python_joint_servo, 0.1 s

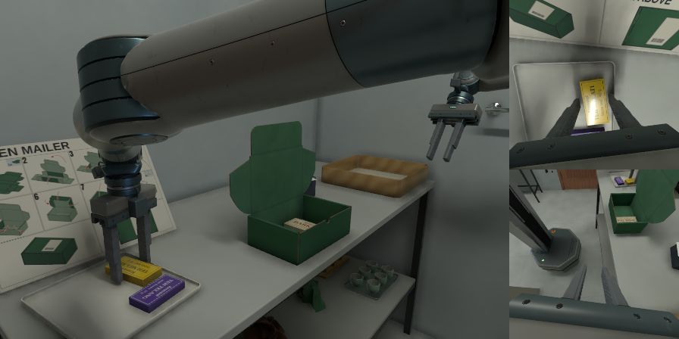R joints 79 81 -89 99 122 -74 -77, 488 -438 961, -3 58 -82, 100 -3 -6, 36. L joints 75 36 -96 56 88 -71 44, 737 383 784, 0 -1 -100, 40 -92 1, 68. Torso joints 732. Base. Camera 55 605 1161, 75 -61 -24, -63 -78 1
right.servo_j([1.377, 1.418, -1.545, 1.728, 2.135, -1.288, -1.344])
right.gripper.move(0.036)
left.servo_j([1.316, 0.633, -1.671, 0.974, 1.543, -1.239, 0.769])
left.gripper.move(0.068)
torso.move(0.732)
base.move(0.000, 0.000, 0.000)

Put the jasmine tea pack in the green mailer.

left.servo_j([1.316, 0.631, -1.671, 0.972, 1.543, -1.241, 0.768])
left.gripper.move(0.065)
